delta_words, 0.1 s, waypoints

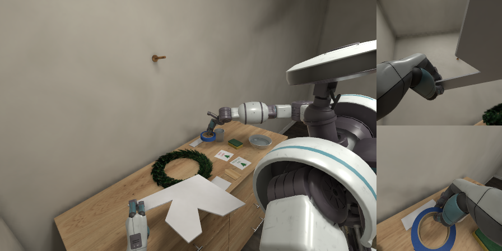R 108 700 1281, -44 90 8, 19 0 98, 9, tips 22 38 153, 31 67 155, 6 68 154. L -226 591 525, -23 18 96, 4 98 -17, 0, tips 21 -44 152, 30 -63 153, 6 -66 153. Camera 805, -3 44 90, 100 7 0

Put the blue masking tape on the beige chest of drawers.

R right 1 down 55 away 1 tipaway 2 tipleft 3 close 9t505525492i498483493m501493497 L right 0 tipaway 0t505483494i499512495m501510495
